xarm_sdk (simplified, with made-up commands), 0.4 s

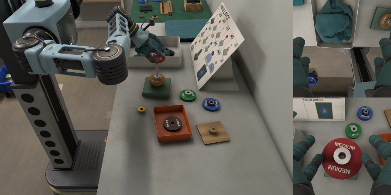R 478 -16 206, 71 -1 -71, -1 -100 0, 83, tips 19 -50 131, 19 49 131, -19 41 133, -19 -41 133. L 479 233 397, 0 0 -100, 0 -100 0, 112, tips 19 66 131, 19 -66 131, -19 -66 131, -19 66 131. Base. Camera 456 -877 716, -3 75 -66, 100 1 -3
right.set_servo_cartesian([478.1, -16.1, 206.2, 179.9, -45.0, -0.4])
right.set_gripper_position(632)
right.move_thumb(18.6, -49.7, 131.1)
right.move_index(18.6, 49.5, 131.1)
right.move_middle(-18.6, 40.6, 133.4)
right.move_ring(-18.6, -41.1, 133.4)
left.set_servo_cartesian([478.8, 232.8, 396.8, -180.0, 0.1, 0.0])
left.set_gripper_position(850)
left.move_thumb(18.6, 66.1, 131.0)
left.move_index(18.6, -66.1, 131.1)
left.move_middle(-18.6, -66.1, 131.1)
left.move_ring(-18.6, 66.1, 131.0)
base.move(0.0, 0.0, 0.0)

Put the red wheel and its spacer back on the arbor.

right.set_servo_cartesian([478.6, -16.1, 196.9, 179.9, -45.0, -0.4])
right.move_thumb(18.6, -49.8, 131.1)
right.move_index(18.6, 49.8, 131.1)
right.move_middle(-18.6, 29.1, 133.1)
right.move_ring(-18.6, -29.3, 133.2)
left.set_servo_cartesian([478.8, 232.6, 396.9, -180.0, 0.1, 0.0])
base.move(-0.1, -0.1, 0.0)
